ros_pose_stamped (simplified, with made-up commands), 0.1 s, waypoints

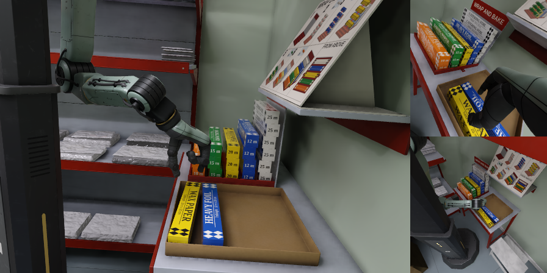R 211 -291 913, 10 4 -99, 91 -41 7, 34, tips 19 19 148, 20 93 150, 8 52 89, -13 49 79. Base. Camera -382 -790 1210, 77 59 -25, 62 -78 7
pose: {position: {x: 0.2107, y: -0.2907, z: 0.9128}, orientation: {x: 0.839, y: 0.541, z: 0.052, w: 0.008}}
gripper: {position: 0.0345}
thumb: {thumb_x: 0.0191, thumb_y: 0.0190, thumb_z: 0.1484}
index: {index_x: 0.0195, index_y: 0.0930, index_z: 0.1500}
middle: {middle_x: 0.0077, middle_y: 0.0522, middle_z: 0.0890}
ring: {ring_x: -0.0134, ring_y: 0.0486, ring_z: 0.0795}
base: {forward: 0.0000, left: 0.0000, turn_left: 0.000}

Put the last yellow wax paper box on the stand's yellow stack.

pose: {position: {x: 0.1846, y: -0.3104, z: 0.8874}, orientation: {x: 0.915, y: 0.395, z: 0.081, w: -0.024}}
gripper: {position: 0.0351}
thumb: {thumb_x: 0.0191, thumb_y: 0.0192, thumb_z: 0.1484}
index: {index_x: 0.0195, index_y: 0.0926, index_z: 0.1499}
middle: {middle_x: 0.0074, middle_y: 0.0525, middle_z: 0.0888}
ring: {ring_x: -0.0134, ring_y: 0.0487, ring_z: 0.0791}
base: {forward: 0.0001, left: 0.0001, turn_left: 0.000}
